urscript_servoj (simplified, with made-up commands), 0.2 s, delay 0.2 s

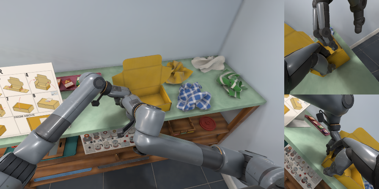R joints 17 34 -54 132 -8 -78 56, 471 -19 916, 26 7 -96, 93 25 27, 65, tips 17 6 124, 27 87 125, 6 88 124, -16 87 121. L joints 38 26 -36 93 73 -71 -41, 560 -14 856, 0 -14 -99, -6 99 -14, 3, tips 17 -38 122, 24 -58 124, 6 -58 124, -14 -60 120. Torso joints 640. Base. Camera 130 -13 1395, 67 -13 -73, -19 -98 0
right: servoj([0.2954, 0.6017, -0.9452, 2.3117, -0.1409, -1.3602, 0.9698])
right: rq_move(83)
right: set_thumb([0.017, 0.006, 0.124])
right: set_index([0.027, 0.087, 0.125])
right: set_middle([0.006, 0.088, 0.124])
right: set_ring([-0.016, 0.087, 0.121])
left: servoj([0.6581, 0.4558, -0.6250, 1.6206, 1.2796, -1.2385, -0.7165])
left: rq_move(247)
left: set_thumb([0.017, -0.038, 0.122])
left: set_index([0.024, -0.058, 0.124])
left: set_middle([0.006, -0.058, 0.124])
left: set_ring([-0.014, -0.060, 0.120])
set_torso([0.640])
set_base([0.000, 0.000, 0.0000])

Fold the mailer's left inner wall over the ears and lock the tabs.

right: servoj([0.2927, 0.6031, -0.9439, 2.3101, -0.1397, -1.3527, 0.9702])
right: set_thumb([0.017, 0.007, 0.124])
right: set_middle([0.006, 0.088, 0.125])
left: servoj([0.7539, 0.4213, -0.6995, 1.5483, 1.2400, -1.3062, -0.6960])
left: rq_move(255)
left: set_thumb([0.022, -0.067, 0.108])
left: set_index([0.022, -0.038, 0.116])
left: set_middle([0.006, -0.049, 0.119])
left: set_ring([-0.014, -0.057, 0.119])
set_base([0.000, 0.000, -0.0003])
